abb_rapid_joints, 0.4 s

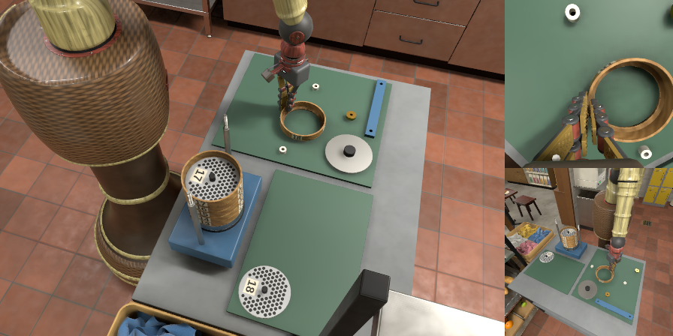R joints 7 34 41 88 0 16 -38, 540 -63 42, 0 0 -100, 52 -86 0, 2. Torso joints 423. Base. Camera 329 -854 959, 7 54 -84, 99 -14 0
MoveAbsJ [7.1,33.8,41.4,88.4,-0.4,16.0,-37.9], vmax, fine, tool0;
g_MoveTo 2.0;
Set_torso [423.2];
Set_base [0.0,0.0,0.0];

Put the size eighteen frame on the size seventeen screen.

MoveAbsJ [10.2,27.7,40.6,92.8,-0.4,18.4,-41.0], vmax, fine, tool0;
g_MoveTo 0.4;
Set_base [0.2,0.1,0.0];
